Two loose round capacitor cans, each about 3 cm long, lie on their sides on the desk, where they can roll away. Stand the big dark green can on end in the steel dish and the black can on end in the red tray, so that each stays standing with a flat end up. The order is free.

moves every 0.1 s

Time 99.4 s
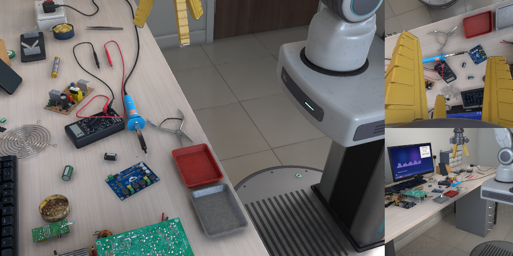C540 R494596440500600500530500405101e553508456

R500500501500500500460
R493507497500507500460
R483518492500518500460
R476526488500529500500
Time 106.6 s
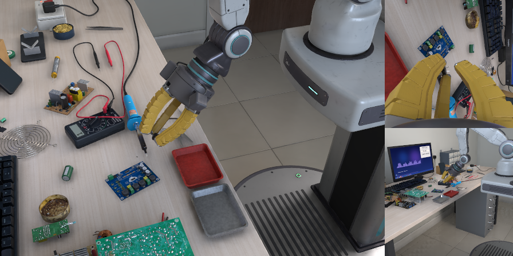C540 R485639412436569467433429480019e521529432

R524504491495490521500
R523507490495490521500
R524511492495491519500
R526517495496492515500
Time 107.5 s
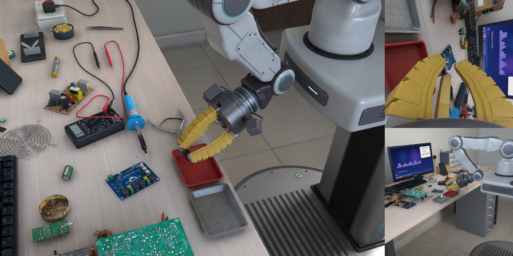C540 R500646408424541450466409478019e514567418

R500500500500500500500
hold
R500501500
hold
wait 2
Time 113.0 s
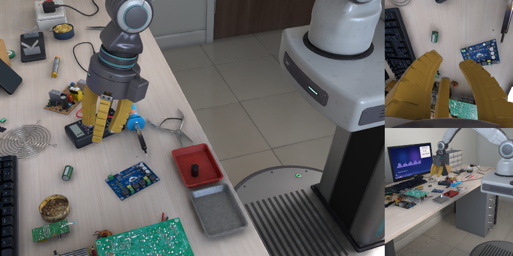C540 R458632408472595487579531553035e521528436

R478503504516457497500
R477504504515456496500
R476506503513457496500
R476509503510459496500
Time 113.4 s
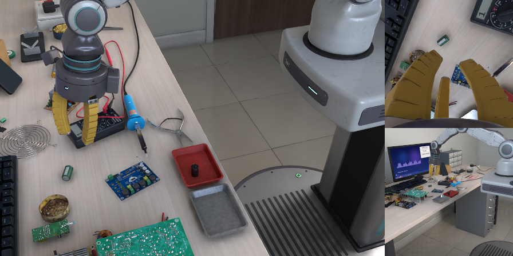C540 R448635409484599494530511595035e513541435

R479514503508466496500
R482516503505475497500
R490510502502487499500
R497502501500496500500
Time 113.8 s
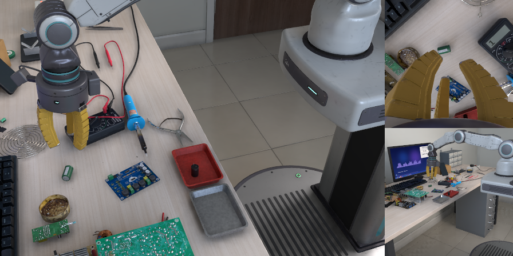C540 R442640410490599496500504600035e507558435

R499498500
hold
hold
R498511502
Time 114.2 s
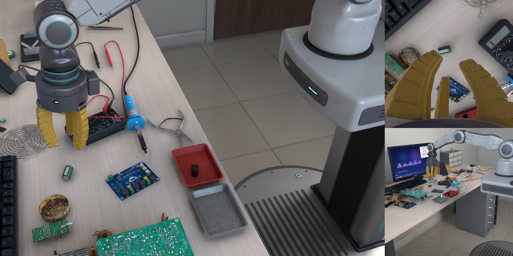C540 R442640410490599496500504600035e507559435

R496522503
R495528504
R495525503
R497515502
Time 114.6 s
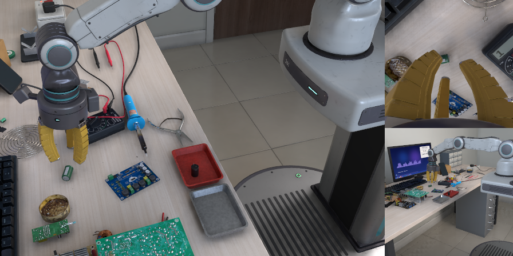C540 R440652411490599496500504600035e505569435

R499504501
hold
hold
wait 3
R500499501
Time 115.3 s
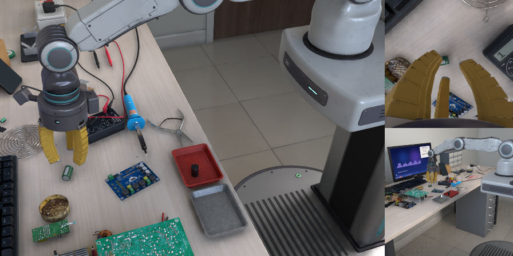C540 R440652411490599496500504600035e505571435

hold
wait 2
R500509503
R499519504500501500500
R498520503
